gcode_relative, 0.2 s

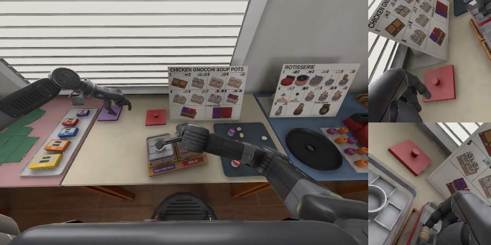R 364 7 88, 0 0 -100, 97 23 0, 10, tips 15 29 124, 15 66 125, 7 44 66, -10 41 59, -21 40 54. L 489 291 162, 1 -1 -100, -50 87 -1, 33, tips 15 -13 124, 15 -80 125, 6 -43 74, -10 -41 66, -21 -39 60. Base. Head -1 50. Camera 84 2 587, 62 -1 -79, -1 -100 0

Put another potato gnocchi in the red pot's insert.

T1 G91 G1 X0.0 Y0.0 Z0.0 A0.0 B0.0 C0.0 S8.5
T1 M100 (thumb) -0.7 -7.5 1.6
T1 M100 (index) -0.1 5.2 1.1
T2 G91 G1 X0.0 Y0.0 Z0.0 A0.0 B0.0 C0.0 S33.6
